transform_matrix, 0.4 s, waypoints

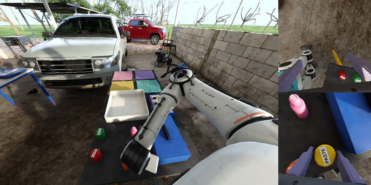R 280 -132 44, 18 -20 -96, -74 -67 0, 64. L 320 320 338, 0 0 -100, 100 0 0, 128. Base. Head -29 37. Camera 146 -42 574, 70 -38 -61, -48 -88 0
right matrix: 0.645 -0.742 0.184 0.280 -0.713 -0.670 -0.204 -0.132 0.275 0.000 -0.962 0.044; gripper: 0.064
left matrix: 0.003 1.000 -0.002 0.320 1.000 -0.003 0.000 0.320 0.000 -0.002 -1.000 0.338; gripper: 0.128
base: 0.000 0.000 0.000
head: -0.500 0.650

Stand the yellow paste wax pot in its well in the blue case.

right matrix: 0.641 -0.746 0.183 0.281 -0.717 -0.666 -0.205 -0.132 0.275 0.000 -0.962 0.044; gripper: 0.050
left matrix: 0.005 1.000 -0.001 0.320 1.000 -0.005 0.000 0.320 0.000 -0.001 -1.000 0.338
head: -0.499 0.652
